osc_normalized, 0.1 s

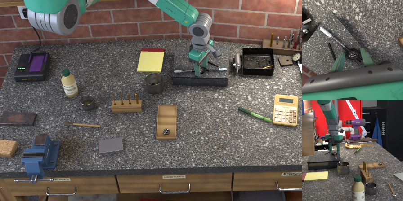R 444 261 71, 1 1 -100, -55 -84 -1, 48. Base. Camera 383 -1106 1372, -8 68 -73, 100 3 -8

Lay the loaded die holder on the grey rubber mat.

[0.000, -0.001, 0.065, 0.000, 0.000, 0.000, 0.13, 0.000, 0.000, 0.000]
